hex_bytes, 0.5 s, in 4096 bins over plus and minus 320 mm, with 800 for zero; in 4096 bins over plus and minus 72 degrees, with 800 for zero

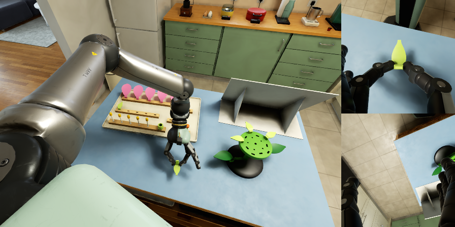R 539 235 54, 0 100 0, -83 0 55, 126, tips 0 -75 145, 23 74 147, 0 74 147, -23 74 147. L 27 639 311, -4 78 -62, -99 3 10, 11, tips 0 16 145, 23 -83 143, 0 -12 147, -23 -83 143. Base. Head 34 48. Camera 716, 0 74 67, 100 0 0

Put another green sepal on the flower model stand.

7FE7F48048008008000008008008008008008008008008008008008007B87AC7BA68E6F6A27FFF8008098008008008008007F8801800800800800800801800800
